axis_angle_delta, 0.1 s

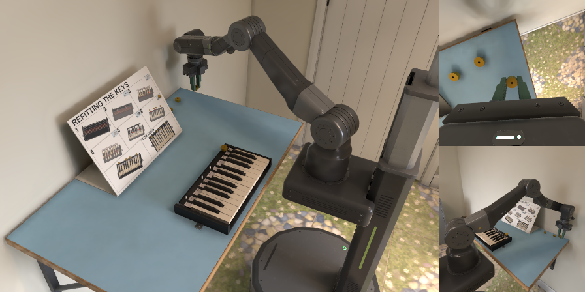R 731 -264 64, 0 0 -100, -25 -97 0, 22. Base. Camera -75 1109 1004, 35 -70 -63, -89 -45 1

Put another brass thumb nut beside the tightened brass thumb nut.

position: -1.5 2.2 3.1; rotation: 0.01 0.00 1.00 11.0; gripper: 0.0
base: 0.0 0.0 0.0
